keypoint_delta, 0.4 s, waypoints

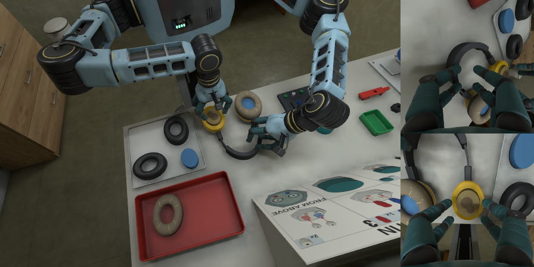R -30 541 398, 0 100 0, -96 0 -29, 51, tips 18 -34 131, 19 34 131, -19 34 131, -19 -34 131. L 99 568 297, -55 82 17, -74 -57 35, 20, tips 19 18 131, 19 -18 131, -19 -18 131, -19 18 131. Base. Camera 626, -11 86 49, 99 13 0

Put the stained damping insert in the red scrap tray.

R501533500504499501495499500t500500500i500500500m500500500r500500500 L500506501497497500503502496t500500500i500500500m500475504r500500500 B500500500
